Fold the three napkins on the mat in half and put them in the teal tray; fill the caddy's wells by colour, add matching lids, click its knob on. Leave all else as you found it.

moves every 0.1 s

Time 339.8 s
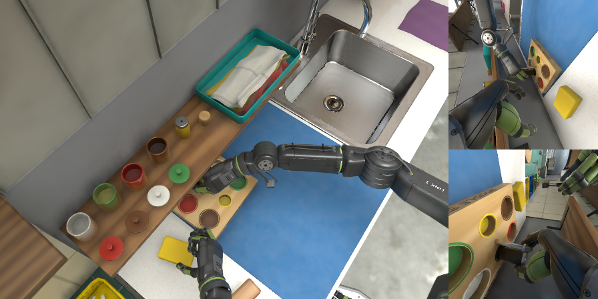C561 R485738358437562546441500419028t515526624i523570625m506568625r490543556l478542551e603700347 L480719299429562534457500410065t515493625i524414626m507414625r490460566l479461559e510669188

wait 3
R502499499
hold
R502500498
R502501498
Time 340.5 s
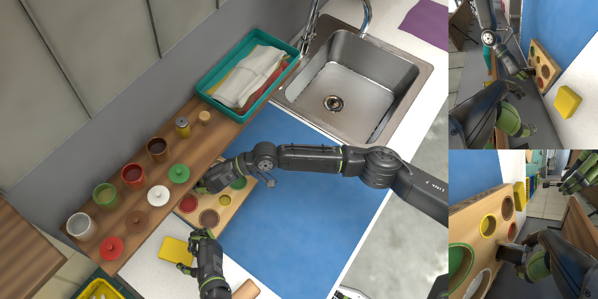C561 R485738358437562546441501419028t515526624i523570625m506568625r490543556l478542551e603700347 L480719299429562534457500410065t515493625i524414626m507414625r490460566l479461559e510669188

R503502498
R503502499
R502503500
R502504500
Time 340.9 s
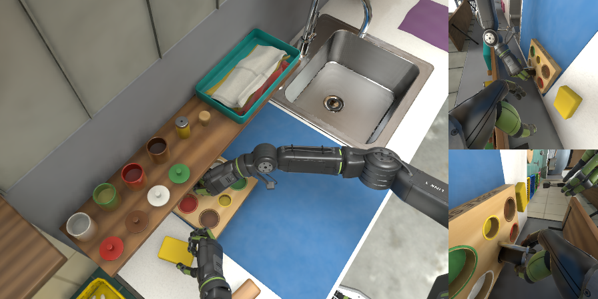C561 R485740358437562546441501419028t515526624i523570625m506568625r490543556l478542551e603701347 L480719299429562534457500410065t515493625i524414626m507414625r490460566l479461559e510669188

R502503500
R502502500
hold
hold
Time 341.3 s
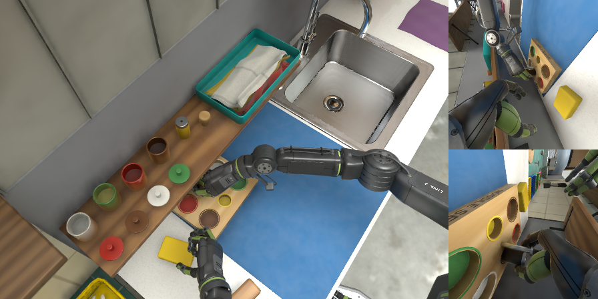C561 R485742358437562546441501419028t515526624i523570625m506568625r490543556l478542551e602702346 L480719299429562534457500410065t515493625i524414626m507414625r490460566l479461559e510669188

hold
R503499500
R503501500
R502502499
R502502499
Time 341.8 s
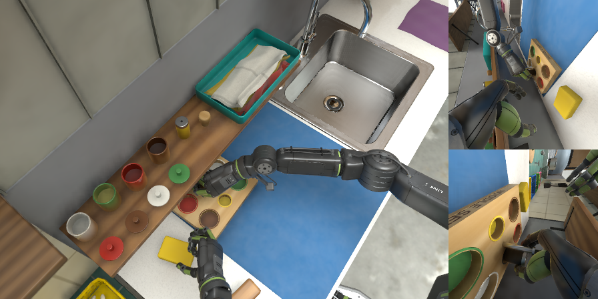C561 R485743358437562546441501419028t515526624i523570625m506568625r490543556l478542551e602703346 L480719299429562534457500410065t515493625i524414626m507414625r490460566l479461559e510669188

R502502500
R502502500
R502502499
hold
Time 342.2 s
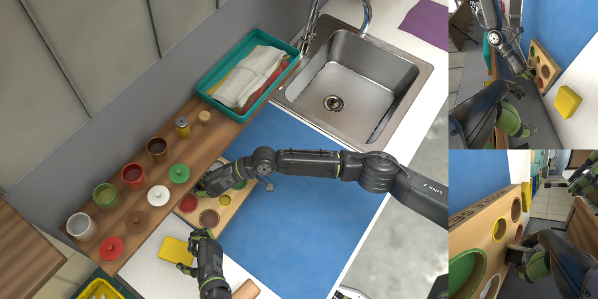C561 R485744358437562546441501419028t515526624i523570625m506568625r490543556l478542551e602704345 L480719299429562534457500410065t515493625i524414626m507414625r490460566l479461559e510669188

R503500499
Rt502512498i500492498
hold
hold
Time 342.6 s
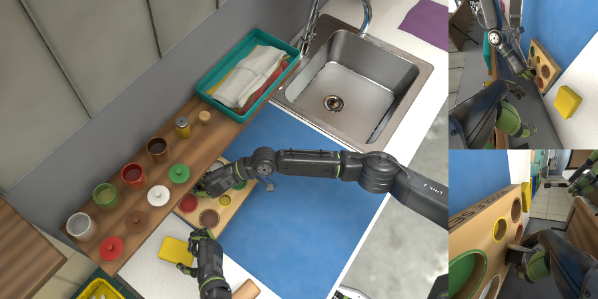C561 R485744357437562546441500419028t515525624i524569625m506567625r490543556l478542551e602704345 L480719299429562534457500410065t515493625i524414626m507414625r490460566l479461559e510669188

Rt502509498i499495499m500496499
Rt500503500i500498500m500499500
Rt500499500i500501500m500501500
R502499500t500497500i500503500m500503500
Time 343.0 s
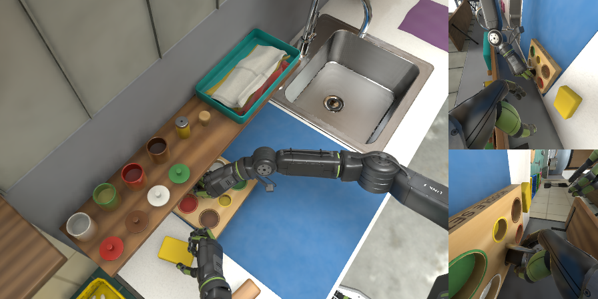C561 R485744357437562546441501419031t514523625i524570625m506569625r490543556l478542551e602704345 L480719299429562534457500410065t515493625i524414626m507414625r490460566l479461559e510669188

R502499500t500496500i500505500m500505500
Rt501492500i500509500m500510500r500498504l500498504
Ri500505500m500507500r500499504l500499503
Rt501496500r500498507l501498505
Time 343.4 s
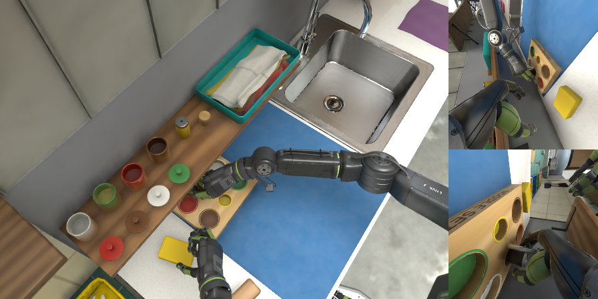C561 R485744358437562546441501419046t515517625i524578625m506577625r490542559l478540553e602704345 L480719299429562534457500410065t515493625i524414626m507414625r490460566l479461559e510669188

Rr500500504
Rr500500503l500500502
Rr500500502l500500502
Rr500500502
Rl500500502
Rr500499502
Rl500500501
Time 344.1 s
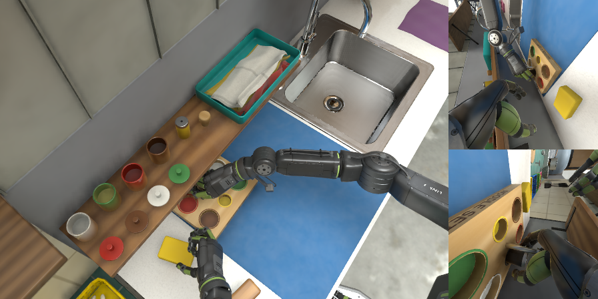C561 R485744358437562546441501419047t515516625i524577625m506578625r490541565l478540558e602704345 L480719299429562534457500410065t515493625i524414626m507414625r490460566l479461559e510669188

R503496499
R503494499
R503490500l501500501
R503487500
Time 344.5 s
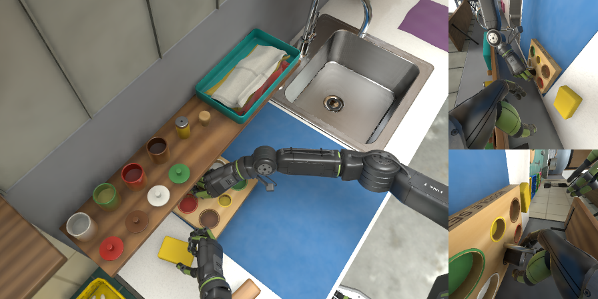C561 R485742357437562546441501419047t515516625i524577625m506578625r490540566l478539559e603703346 L480719299429562534457500410065t515493625i524414626m507414625r490460566l479461559e510669188

R503486499e499492503
R503487498e500491503
R504488497e502492504
R507490496
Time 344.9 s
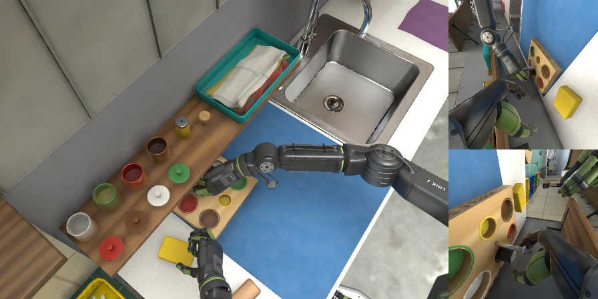C561 R486737357437562546441501419047t515516625i524577625m506578625r490540566l479539560e604699349 L480719299429562534457500410065t515493625i524414626m507414625r490460566l479461559e510669188

R510491494500500501500
R512491492
R514491492501500501500
R514490491
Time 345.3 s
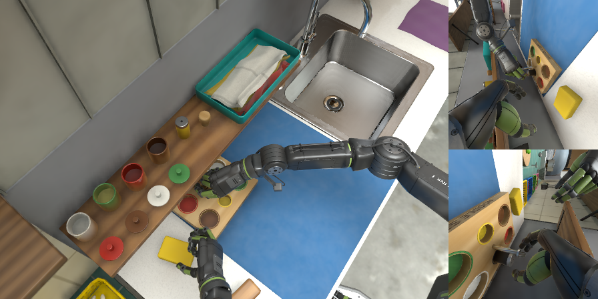C561 R490734354436561547441500419047t515516625i524577625m506578625r490540566l479539560e609697353 L480719299429562534457500410065t515493625i524414626m507414625r490460566l479461559e510669188

R515489489500500501500
R517488488500501501500
R518486487501502501500
R519484486501503501500
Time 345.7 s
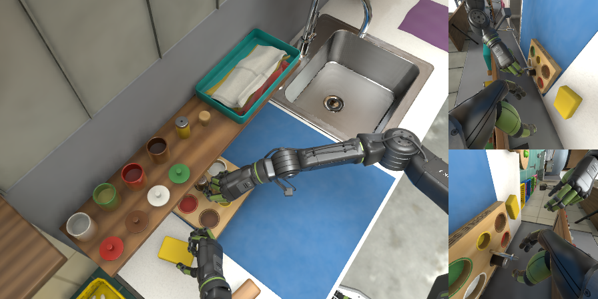C561 R497729349436559548440500420047t515516625i524577625m506578625r490540566l479539560e615695358 L480719299429562534457500410065t515493625i524414626m507414625r490460566l479461559e510669188

R516483488501503501500
R513484490500502501500
R508489495500501501500
R503496498
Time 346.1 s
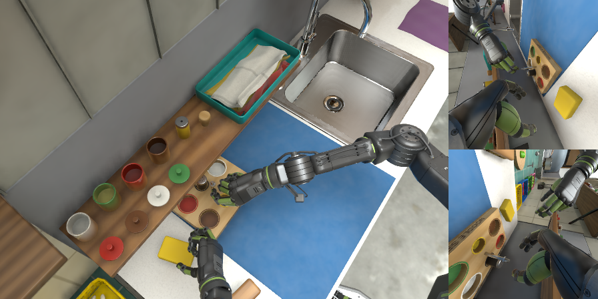C561 R502722345436558551438500422047t515516625i524577625m506578625r490540566l479539560e619694360 L480719299429562534457500410065t515493625i524414626m507414625r490460566l479461559e510669188

R501499500
hold
hold
hold
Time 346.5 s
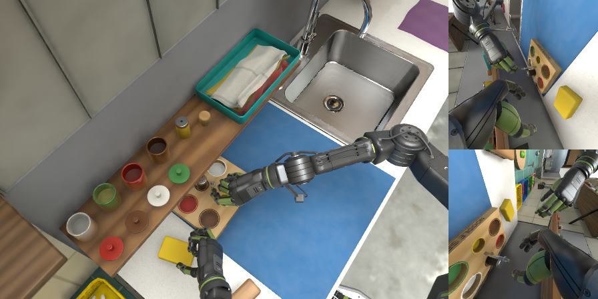C561 R502722345436558551438500422047t515516625i524577625m506578625r490540566l479539560e619694360 L480719299429562534457500410065t515493625i524414626m507414625r490460566l479461559e510669188

R504489498501502500500
R506478496501503501500
R506472496501503502500
R505471497501503502500
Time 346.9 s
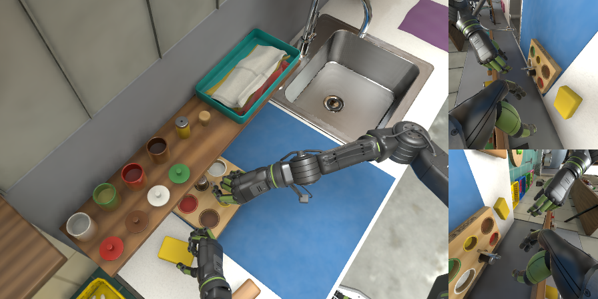C561 R504713344437556554434500425047t515516625i524577625m506578625r490540566l479539560e619692361 L480719299429562534457500410065t515493625i524414626m507414625r490460566l479461559e510669188

R504469497502503502500
R504469498502503502500
R503469498502503502500
R502470499501503501500e495483499
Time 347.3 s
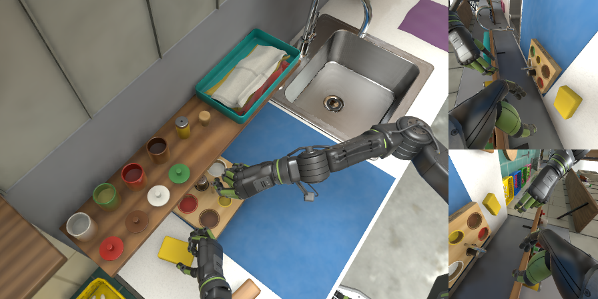C561 R504702343438553558431500427047t515516625i524577625m506578625r490540566l479539560e618687361 L480719299429562534457500410065t515493625i524414626m507414625r490460566l479461559e510669188

R500469502501502502500e495481499
R497469505502502502500
R493469508502502502500
R490469510502502502500
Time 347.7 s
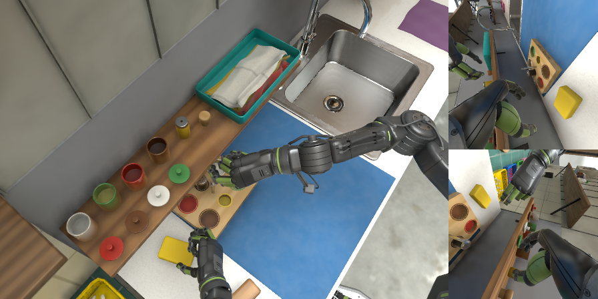C561 R502687346439550562429500430047t515516625i524577625m506578625r490540566l479539560e616679360 L480719299429562534457500410065t515493625i524414626m507414625r490460566l479461559e510669188

R489477511
R488484512501501501500
R486491514501501502500
R485498516501501501500
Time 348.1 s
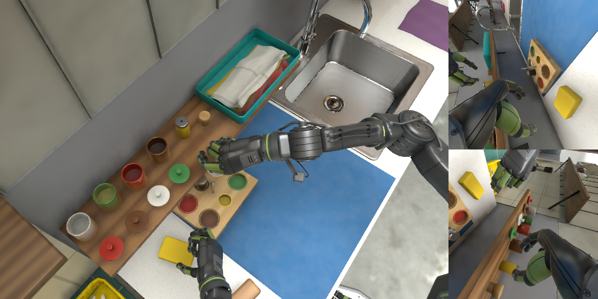C561 R496681351439548563428500431047t515516625i524577625m506578625r490540566l479539560e612675357 L480719299429562534457500410065t515493625i524414626m507414625r490460566l479461559e510669188

R483501517
R481502518501501501500
R482502518
R484502516
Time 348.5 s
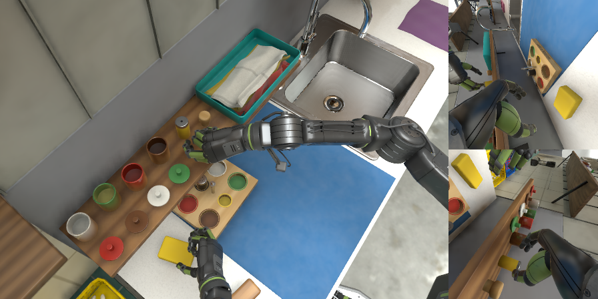C561 R487682359440547565427500432047t515516625i524577625m506578625r490540566l479539560e605675353 L480719299429562534457500410065t515493625i524414626m507414625r490460566l479461559e510669188

R489501512
R494500507
R498499503500501501500
hold
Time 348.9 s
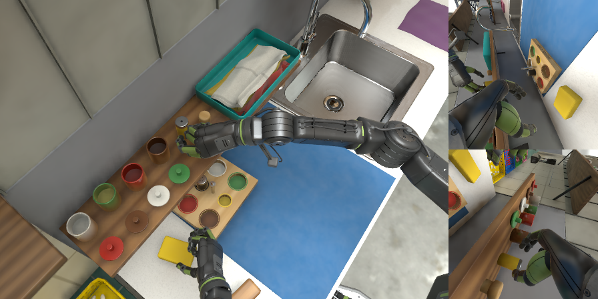C561 R483683363440547565426500433047t515516625i524577625m506578625r490540566l479539560e602675350 L480719299429562534457500410065t515493625i524414626m507414625r490460566l479461559e510669188

R502499500500500500500
hold
hold
R501500502
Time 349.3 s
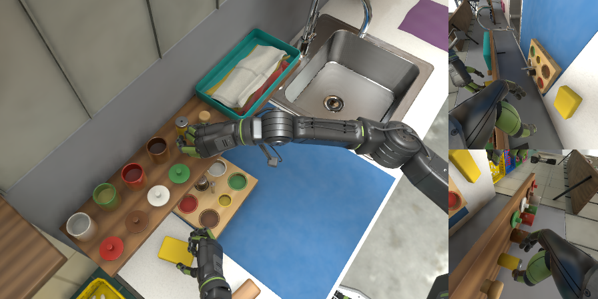C561 R483683363440547565426500432047t515516625i524577625m506578625r490540566l479539560e602675350 L480719299429562534457500410065t515493625i524414626m507414625r490460566l479461559e510669188

R498500505t500501500
R496501507
R495502507
R494502508
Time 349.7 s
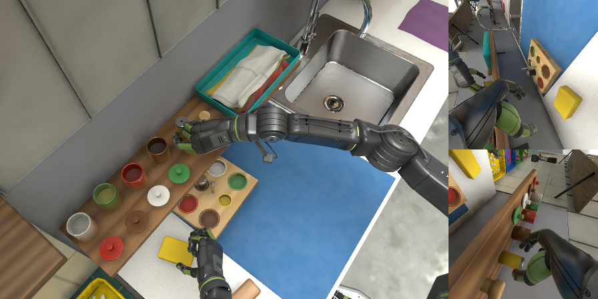C561 R480684366440547565426500432046t515516625i524577625m506578625r490540566l479539560e599675347 L480719299429562534457500410065t515493625i524414626m507414625r490460566l479461559e510669188

R494501508m500499500
R494501508
R495501508
R497501507
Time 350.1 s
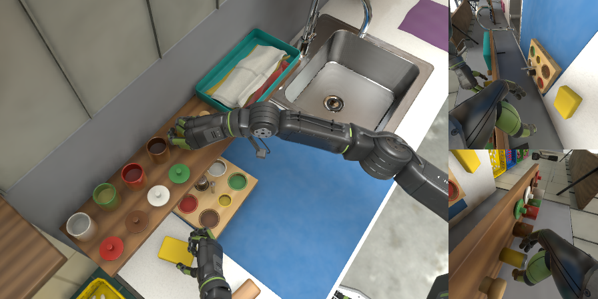C561 R476685370440547565426500432046t515516625i524577625m506577625r490540566l479539560e595675343 L480719299429562534457500410065t515493625i524414626m507414625r490460566l479461559e510669188

R498500505
hold
hold
hold
Rt500505500i500495500m500495500
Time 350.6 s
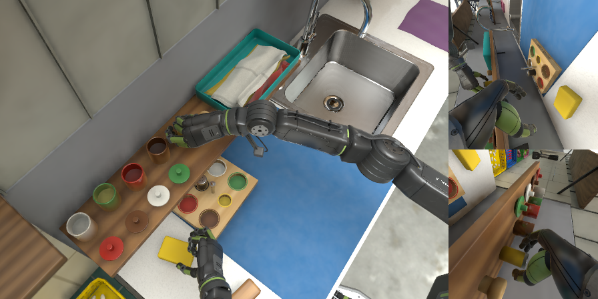C561 R475685371440547565426500432046t515516625i524577625m506577625r490540566l479539560e593675340 L480719299429562534457500410065t515493625i524414626m507414625r490460566l479461559e510669188

hold
Rt500505500i500495500m500495500
Rt500505500i500495500m500495500
Rt499505500i500495500m500495500
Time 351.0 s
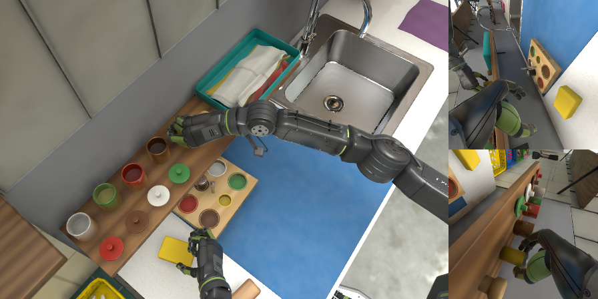C561 R475685371440547565426500432035t516521625i524572625m506571625r490540566l479539560e593675340 L480719299429562534457500410065t515493625i524414626m507414625r490460566l479461559e510669188

Rt499505500i500495500m500495500
Rt500501500i499500500m500498500
Rt501507498i499498499m500498499r500500499l500500499
Rt501513497i499495499m500496498r500500497l500500497
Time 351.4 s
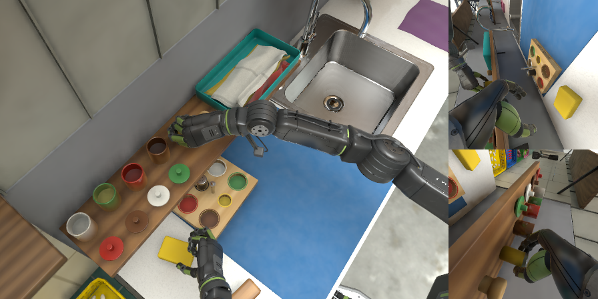C561 R475685371440547565426500432031t515523625i524569626m506568626r490540566l479539560e593675340 L480719299429562534457500410065t515493625i524414626m507414625r490460566l479461559e510669188

Rt501516495i500493498m500494497
Rt501515496i500492498m499493497r500500497l501500497
Ri499492498r500500497
Rr500500497l501501498
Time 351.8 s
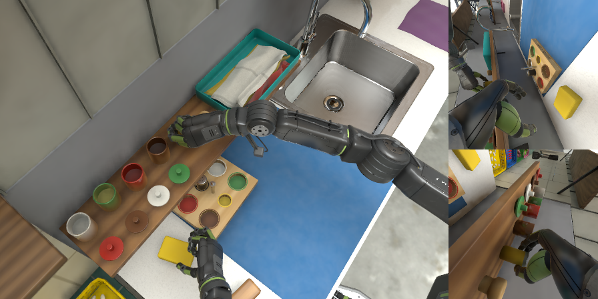C561 R475685371440547565426500432028t515525624i524569625m506568625r490540563l479540556e593675340 L480719299429562534457500410065t515493625i524414626m507414625r490460566l479461559e510669188

Rm500493498r500500497l500500498
hold
Rr500501497l500500498
hold
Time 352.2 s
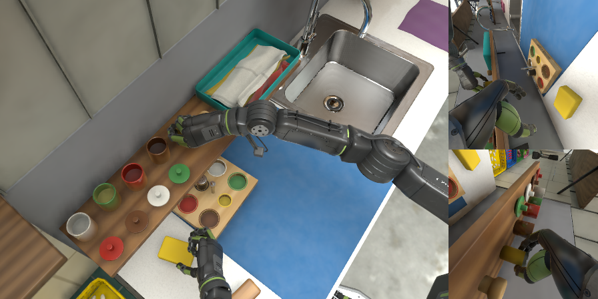C561 R475685371440547565426500432028t515525624i524569625m506568625r491540558l479540553e593675340 L480719299429562534457500410065t515493625i524414626m507414625r490460566l479461559e510669188

hold
Rr499501498l500501498
hold
R504499499
Rr500502499l500501500
hold
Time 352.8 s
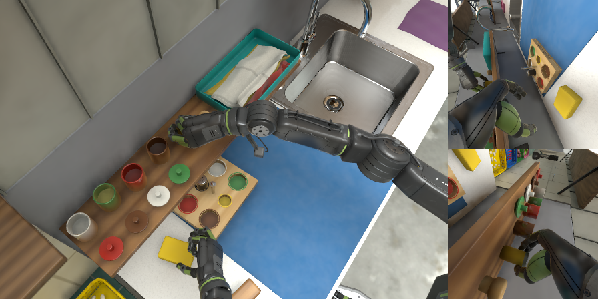C561 R476685371440547565426500432028t515525624i524569625m506568625r490542556l478541551e593675341 L480719299429562534457500410065t515493625i524414626m507414625r490460566l479461559e510669188

hold
R503497500
R503495499
R504493498
